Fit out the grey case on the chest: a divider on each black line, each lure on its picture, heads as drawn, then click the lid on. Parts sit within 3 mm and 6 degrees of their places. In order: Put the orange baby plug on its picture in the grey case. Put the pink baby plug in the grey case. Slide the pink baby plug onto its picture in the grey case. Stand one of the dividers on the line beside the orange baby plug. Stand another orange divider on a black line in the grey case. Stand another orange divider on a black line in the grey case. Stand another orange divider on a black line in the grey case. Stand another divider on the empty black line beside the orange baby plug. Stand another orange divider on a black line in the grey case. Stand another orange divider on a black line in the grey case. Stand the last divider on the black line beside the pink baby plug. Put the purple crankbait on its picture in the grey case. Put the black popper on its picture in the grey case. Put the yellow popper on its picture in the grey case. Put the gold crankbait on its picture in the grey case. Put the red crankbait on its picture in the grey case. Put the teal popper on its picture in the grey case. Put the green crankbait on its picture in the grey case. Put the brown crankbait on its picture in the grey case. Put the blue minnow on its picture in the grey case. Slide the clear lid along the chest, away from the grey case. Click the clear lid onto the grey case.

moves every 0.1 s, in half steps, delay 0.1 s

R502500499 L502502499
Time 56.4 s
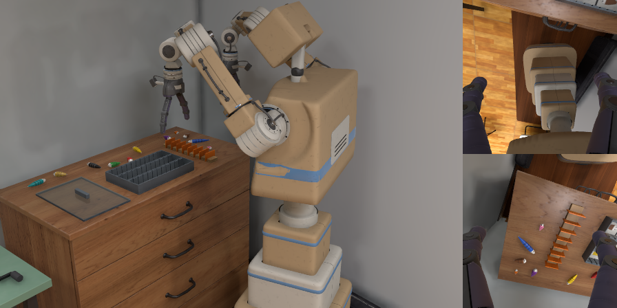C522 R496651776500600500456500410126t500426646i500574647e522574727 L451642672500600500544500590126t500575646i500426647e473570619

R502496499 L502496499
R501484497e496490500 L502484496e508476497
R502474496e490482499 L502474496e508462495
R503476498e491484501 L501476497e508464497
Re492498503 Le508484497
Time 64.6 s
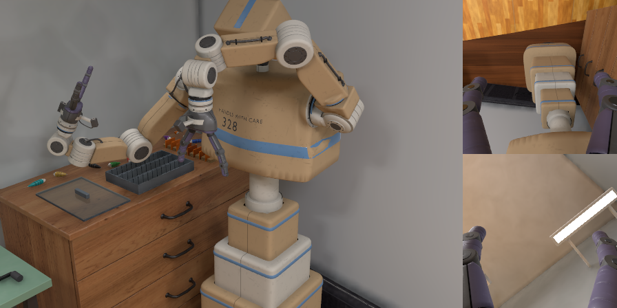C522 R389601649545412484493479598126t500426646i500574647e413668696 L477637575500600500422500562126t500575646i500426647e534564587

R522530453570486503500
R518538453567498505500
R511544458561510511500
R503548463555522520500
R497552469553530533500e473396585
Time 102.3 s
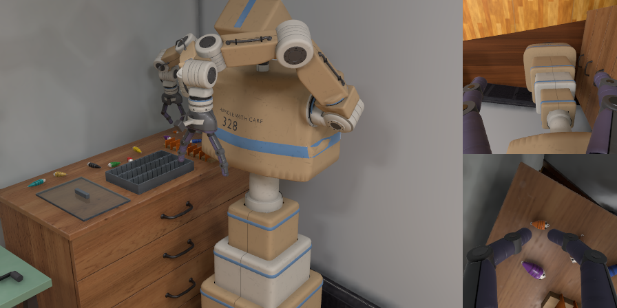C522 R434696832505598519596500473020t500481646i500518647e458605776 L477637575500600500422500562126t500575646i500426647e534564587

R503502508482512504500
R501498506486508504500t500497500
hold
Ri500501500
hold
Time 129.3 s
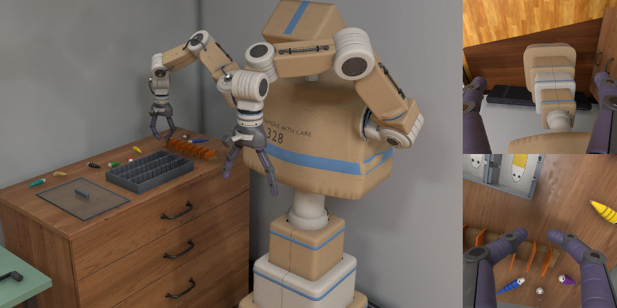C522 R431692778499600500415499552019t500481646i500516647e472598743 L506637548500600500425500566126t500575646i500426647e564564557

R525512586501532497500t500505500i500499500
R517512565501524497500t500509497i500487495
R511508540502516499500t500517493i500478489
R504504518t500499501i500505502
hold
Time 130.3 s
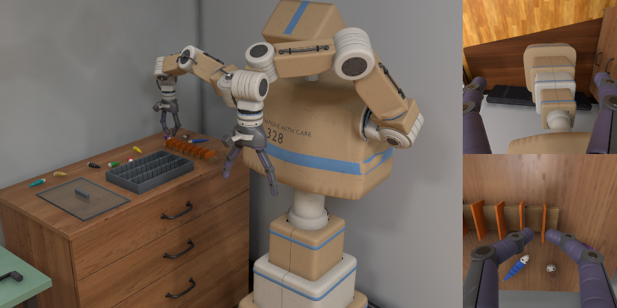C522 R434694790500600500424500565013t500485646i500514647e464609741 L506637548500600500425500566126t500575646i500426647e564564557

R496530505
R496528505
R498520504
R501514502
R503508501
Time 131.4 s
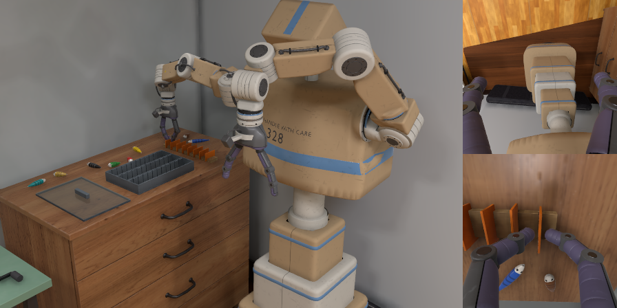C522 R433701791500600500424500565005t500489646i500511647e462615741 L506637548500600500425500566126t500575646i500426647e564564557

R502504499t500505500i500494500
Rt500505500i500494500
Rt500503500
Rt500505497i500491495
R503500501t500511494i500482490
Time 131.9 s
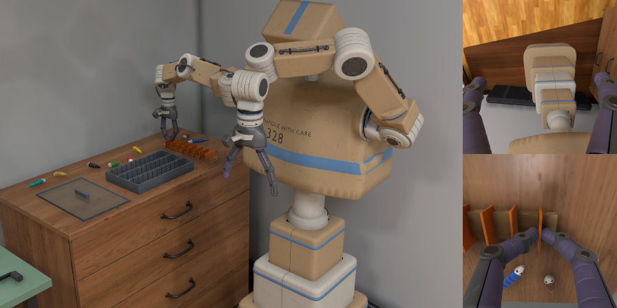C522 R433701791500600500424500565000t500492646i500507647e462615741 L506637548500600500425500566126t500575646i500426647e564564557

R503492501t500516491i500476485
R502482499t500515492i500478487
R502462499t500515492i500477487
R504446495498498501500
R505454478500486500500
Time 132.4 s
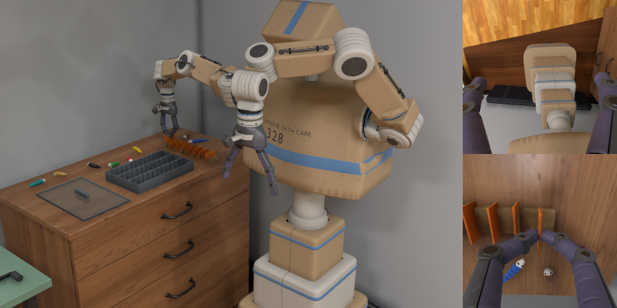C522 R433693791500600500424500564000t500493645i500506646e463610741 L506637548500600500425500566126t500575646i500426647e564564557

R502474454502470499500
R498484433502454499500
R496486415502440499500
R496488403503432501500
R496492396503428501500
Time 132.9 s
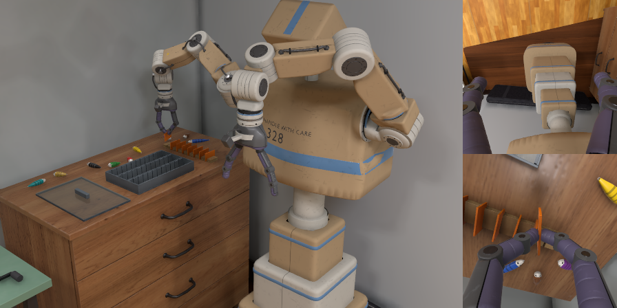C522 R432688772500600504403499523000t500493645i500506646e475594743 L506637548500600500425500566126t500575646i500426647e564564558

R498496395503428501500
R499498397503428501500
R499502397502428503500
R499504397501428502500
R500506403501432502500
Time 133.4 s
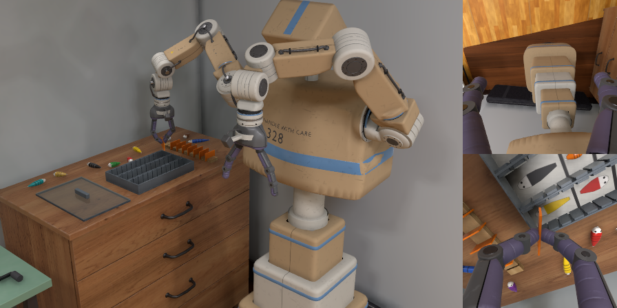C522 R430687744494600507411498455000t500493645i500506646e479586741 L506637548500600500425500566126t500575646i500426647e564564558

R499510416499440503500
R500514432499450503500
R501516452499466503500
R502510473498482501500
hold
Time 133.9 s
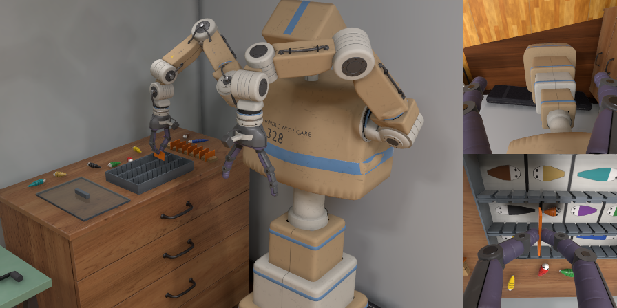C522 R429690727490599504435497424000t500493645i500506646e476586740 L506637548500600500425500566126t500575646i500426647e564564558

hold
hold
hold
R503510501499500503500
R500516500
R500514500499498503500
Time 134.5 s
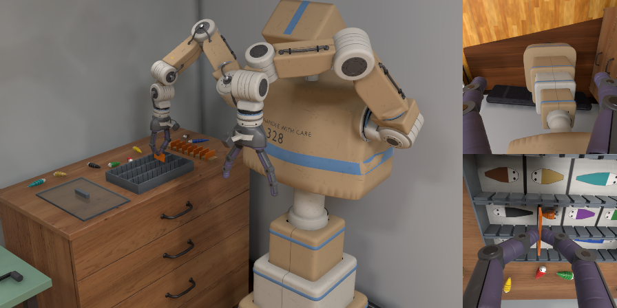C522 R429691727489599504435496424000t500493645i500506646e476587740 L506637548500600500425500566126t500575646i500426647e564564558

R503510501
R504508500499500498500
R503504498497500495500
R501506502492500491500
R499508503488500489500
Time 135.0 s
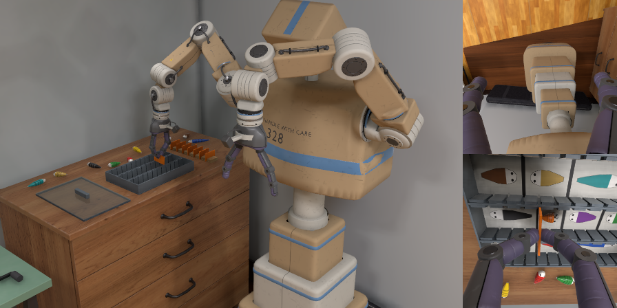C522 R429693727493600500436496424000t500493645i500506646e474588740 L506637548500600500425500566126t500575646i500426647e564564558

R498510504492500491500
R499510503497500495500
hold
R503502501
hold
hold
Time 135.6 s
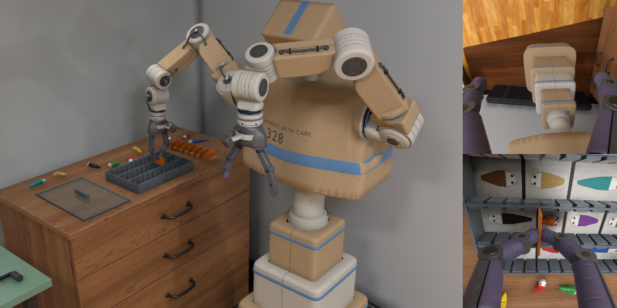C522 R429695728498600496435496424000t500493645i500506646e472590740 L506637548500600500425500566126t500575646i500426647e564564557

R502512499
R502522499501500502500
R503526501
R503522501
R503518501
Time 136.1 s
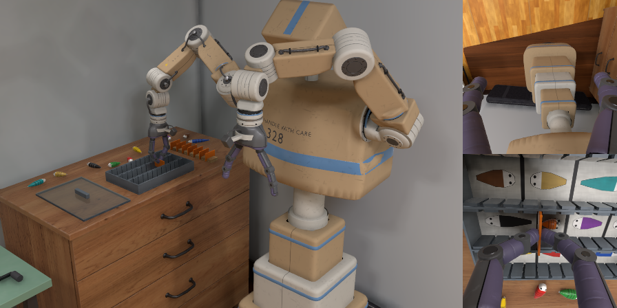C522 R429699728497600497435496424000t500493645i500506646e470592740 L506637548500600500425500566126t500575646i500426647e564564558

R502512499
hold
R503502501
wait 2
Rt500508497i500488495
R503498501t500500501i500499500
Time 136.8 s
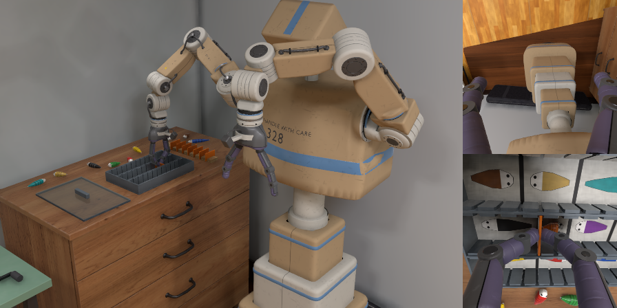C522 R429701728497600497435496424000t500493645i500506646e470593740 L506637548500600500425500566126t500575646i500426647e564564558

R503496501t500498500i500502500
R502496499t500496499i500504499
R502490499t500494499i500507499
R503482501t500494500i500507500
R503472501t500497501i500505501
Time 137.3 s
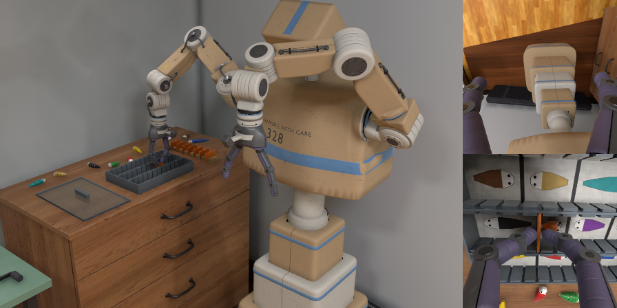C522 R429698728497600497435496424012t500485646i500514646e471591740 L506637548500600500425500566126t500575646i500426647e564564558

R504466502500502500500
R506472520500516500500
R508480540500532500500
R512486561499548498500
R516490578501560497500
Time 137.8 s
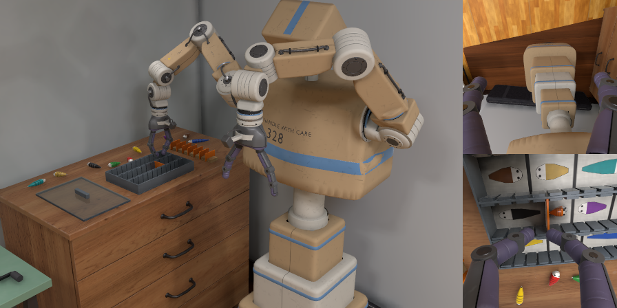C522 R431691738497600498417496445013t500485646i500515647e476588741 L506637548500600500425500566126t500575646i500426647e564564558

R516494586502566499500
R518496593502572499500
R519498594502574499500
R519500594501572497500
R517502591501570497500
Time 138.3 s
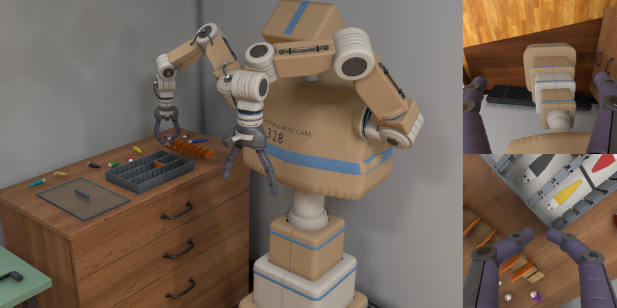C522 R435691764498600499400499510013t500485646i500515647e480591743 L506637548500600500425500566126t500575646i500426647e564564557

R517506591502572499500
R516508586502568499500
R515510580501562497500
R512514564501548497500
R509516544502534499500
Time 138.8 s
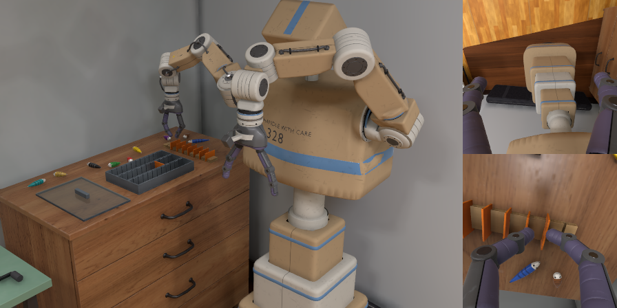C522 R438693783500600499419501558013t500485646i500515647e474601744 L506637548500600500425500566126t500575646i500426647e564564557

R506510525503518501500
hold
hold
hold
R502514499
R501528497
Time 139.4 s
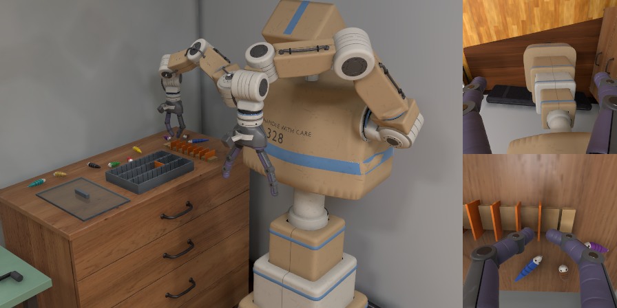C522 R439694786500600500424500565013t500485646i500515647e472605745 L506637548500600500425500566126t500575646i500426647e564564557

R500528496
R501522497500502500500
R502514499
R502508499
hold
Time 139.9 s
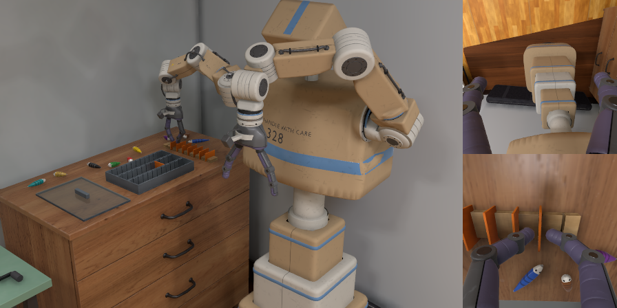C522 R439700786500600500424500565013t500485646i500515647e472608745 L506637548500600500425500566126t500575646i500426647e564564557

hold
hold
R503502501t500506500i500494500
R503504501
Rt500506500i500494500
R503504501t500506500i500494500
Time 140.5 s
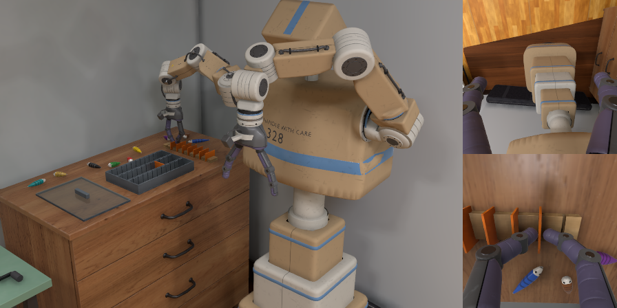C522 R438701785500600500424500565003t500491646i500510647e472608745 L506637548500600500425500566126t500575646i500426647e564564557

Ri500494500
Rt500505497i500491496
Rt500510494i500482490
R502500499t500516491i500476485
R502492499i500478487
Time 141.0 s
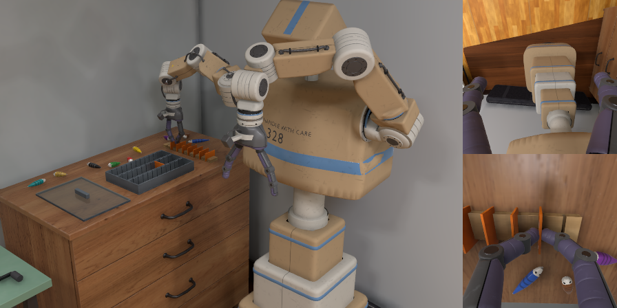C522 R438701785500600500424500565000t500493646i500507646e472609745 L506637548500600500425500566126t500575646i500426647e564564557

R502482499i500477488
R502462499
R502446496500496500500
R505454478500484500500
R507474455502470499500
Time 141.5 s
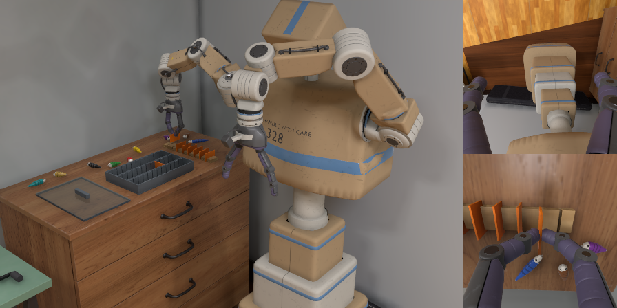C522 R439691784500600501421500561000t500494646i500507646e474601745 L506637548500600500425500566126t500575646i500426647e564564557

R509482431503452501500
R508486415503440501500
R510490404504432500500
R512494398504428500500
R513496397503426501500
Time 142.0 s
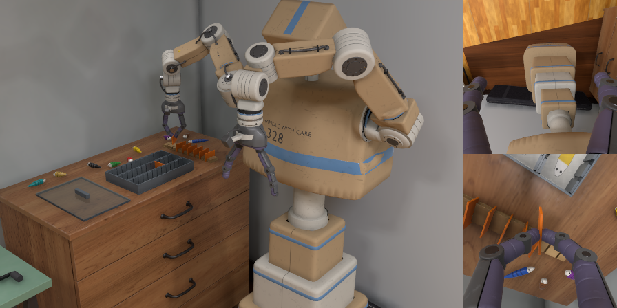C522 R441687758498600506400498502000t500494646i500507646e486588744 L506637548500600500425500566126t500575646i500426647e564564558

R513498397503428501500
R512502395501426502500
R513506397501428502500
R512508403501432502500
R510510414501438502500
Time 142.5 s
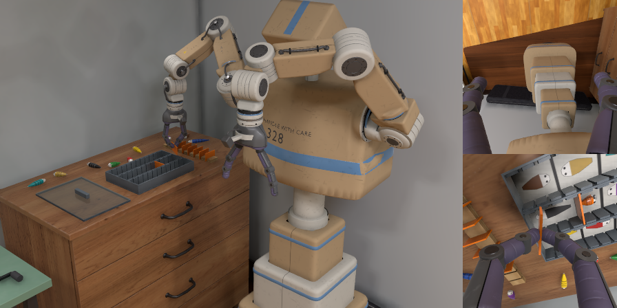C522 R443688731492599507420498440000t500494646i500507646e488583742 L506637548500600500425500566126t500575646i500426647e564564558

R510514433499450503500
R508516452499466503500
R506510475498484501500
hold
hold
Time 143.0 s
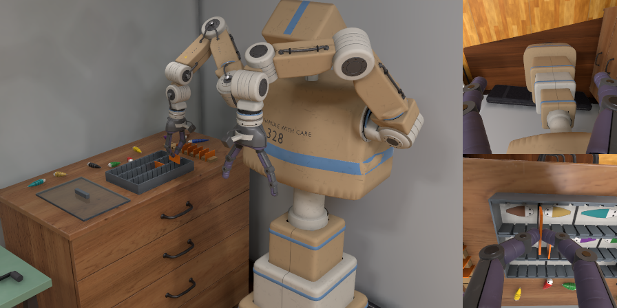C522 R444690722490599504435497424000t500494646i500507646e485584742 L506637548500600500425500566126t500575646i500426647e564564558

R503500501500500500500
R503502501
R503508501
R503512501
R503512501
R503512501
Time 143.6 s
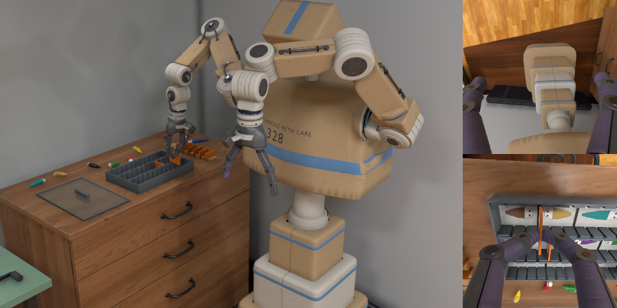C522 R444692722490599504435497424000t500494646i500507646e484586742 L506637548500600500425500566126t500575646i500426647e564564558

R502508499498500501500
R502504499496500498500
R501504502492500491500
R498508504489500486500
R498512504491500489500
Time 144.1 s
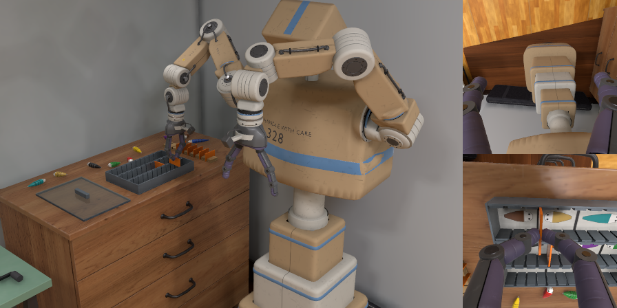C522 R444693723496600499435496424000t500494646i500507646e482587742 L506637548500600500425500566126t500575646i500426647e564564558

R501512502
hold
hold
hold
R503512501
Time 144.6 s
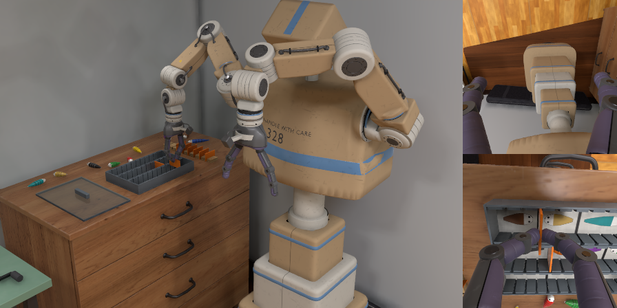C522 R444695723498600497435496424000t500494646i500507646e481588742 L506637548500600500425500566126t500575646i500426647e564564558

R503522501
R502526499
R502524499
R503518501
R503510501
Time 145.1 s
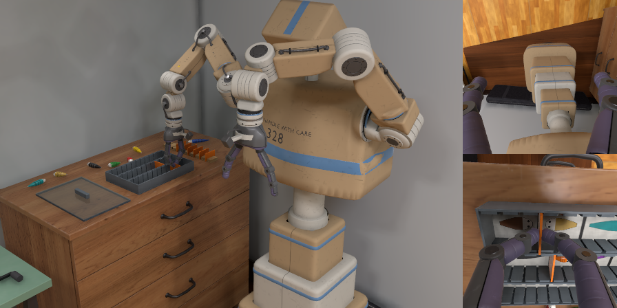C522 R444701723498600497435496424000t500493646i500507646e479591743 L506637548500600500425500566126t500575646i500426647e564564558

R502506499
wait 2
R503500501t500512494i500482491
R503498501t500504498i500494497
Rt500499500i500501500
R502496499t500497500i500503500
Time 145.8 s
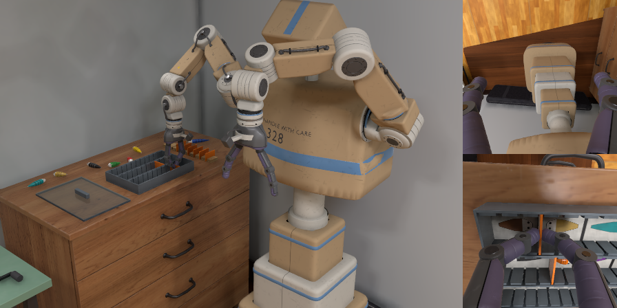C522 R444701723498600497435496424000t500493646i500508647e478591743 L506637548500600500425500566126t500575646i500426647e564564558

R502488499t500495500i500505500
R503482501t500493500i500506500
R503472501i500505500
R502466503501504502500t500497500e522484498
R503472519500516500500i500501500
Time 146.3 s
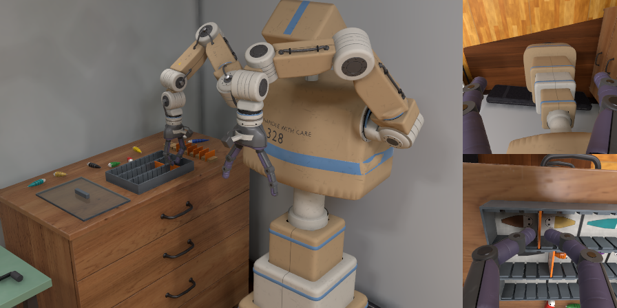C522 R444695723498600497435496424013t500485646i500514647e482588742 L506637548500600500425500566126t500575646i500426647e564564558

R503480538500530500500
R503488562502548499500
R504492578502560499500
R503494588502568499500
R504496589500570500500
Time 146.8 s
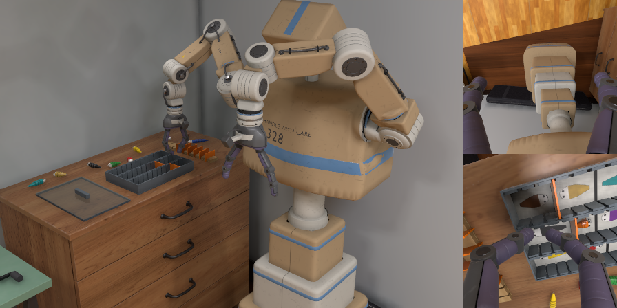C522 R444691738498600499410497457013t500485646i500515647e488587743 L506637548500600500425500566126t500575646i500426647e564564558

R502498591500570500500
R502500591501572497500
R502504591501572497500
R504506592502572499500
R503508588502568499500
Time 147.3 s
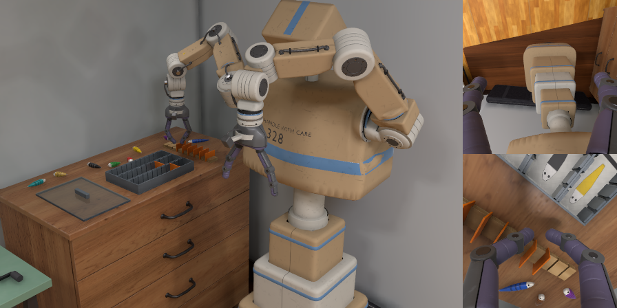C522 R444691763499600500403499524013t500485646i500515647e488592745 L506637548500600500425500566126t500575646i500426647e564564558

R503510576502560499500
R502514560502548499500
R503514546502534499500
R502510522503516501500
R501504506
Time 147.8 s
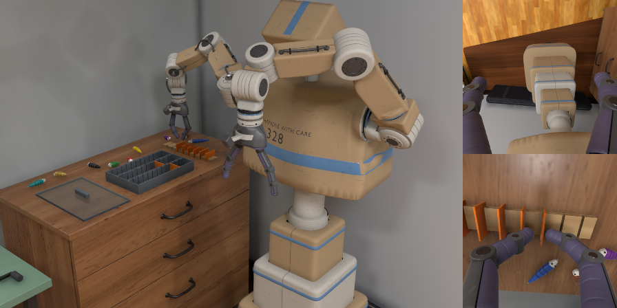C522 R444694780500600500423500564013t500485646i500515647e482599747 L506637548500600500425500566126t500575646i500426647e564564558

hold
R503500501500500500500
hold
hold
R503516501
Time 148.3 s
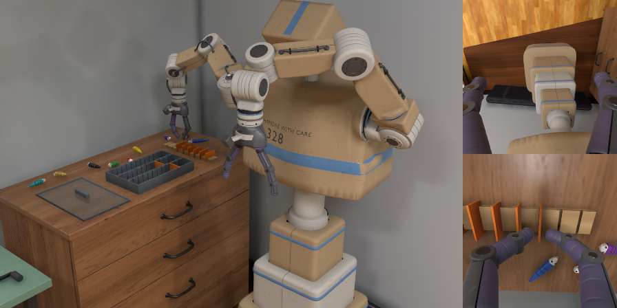C522 R445694780500600500424500565013t500485646i500515647e482600747 L506637548500600500425500566126t500575646i500426647e564564558

R504530502500502500500
R501528502
R503520501
R503514501
R503510501
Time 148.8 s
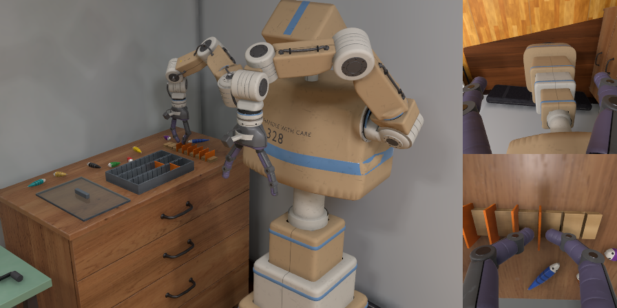C522 R445700781500600500424500565013t500485646i500515647e481604747 L506637548500600500425500566126t500575646i500426647e564564558

hold
R502502499
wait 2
R502502499t500505500i500495500
hold
R503504501t500505500i500495500
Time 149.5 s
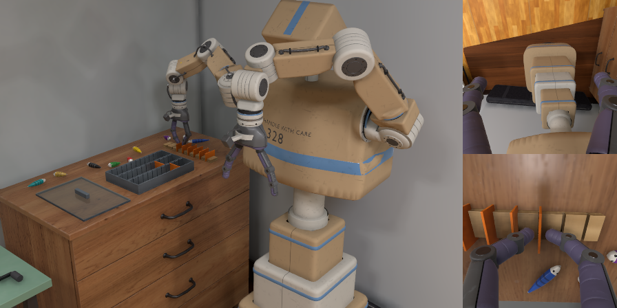C522 R445701781500600500424500565009t500487646i500513647e481604747 L506637548500600500425500566126t500575646i500426647e564564558

R503504501t500505500i500494500
Rt500505500i500494500
Rt500505500
Rt500505497i500491495
Rt500510494i500482490
